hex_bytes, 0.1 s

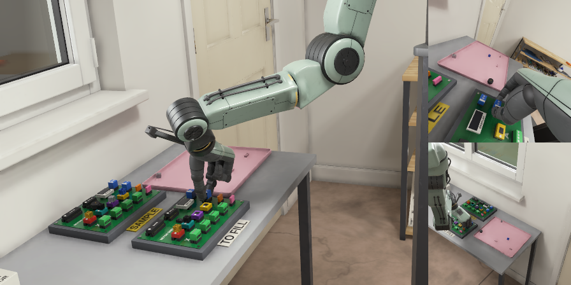R -63 525 1205, -13 98 11, 52 -3 85, 5, tips 20 40 148, 21 73 150, 8 54 76, -13 51 68. Camera 576, -3 32 95, 100 9 0

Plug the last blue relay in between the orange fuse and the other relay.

7F9800819800800800FFF800800800800800800800800800800800800
